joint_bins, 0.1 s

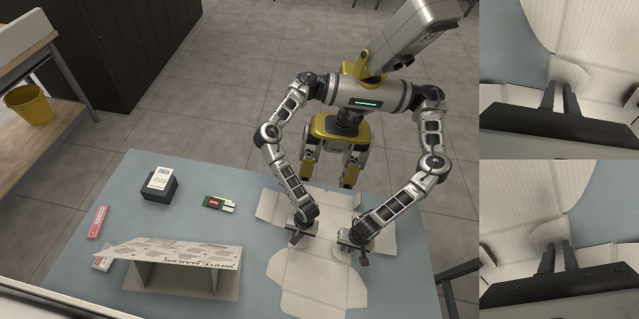R joints 86 26 -112 71 -86 66 -130, 526 -165 23, 0 0 -100, -10 -100 0, 16. L joints 83 0 -112 47 -80 69 -139, 543 22 22, -1 0 -100, -10 -100 0, 16. Torso joints 422. Base. Camera 939 -298 1008, -59 -14 -79, -21 98 -1

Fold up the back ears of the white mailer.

131 134 128 133 128 130 126 84 132 137 128 139 128 128 129 84 128 128 128 128
